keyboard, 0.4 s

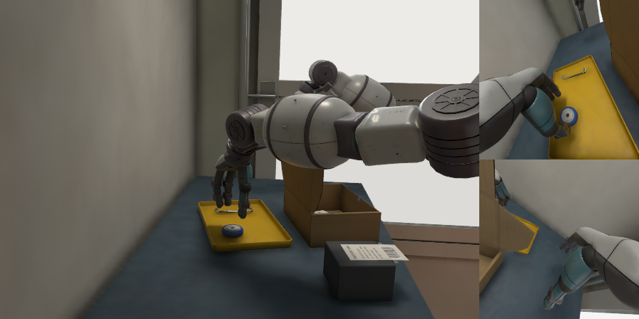R 148 273 1489, 0 100 0, -100 0 0, 119, tips 21 -14 152, 30 130 154, 6 130 155. L -9 371 1138, 0 100 1, 47 1 -88, 73, tips 21 -11 153, 30 -105 155, 6 -105 155. Base. Camera 455, 0 22 98, 100 -2 0

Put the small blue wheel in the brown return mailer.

L> f37 x1 index 0 1 0
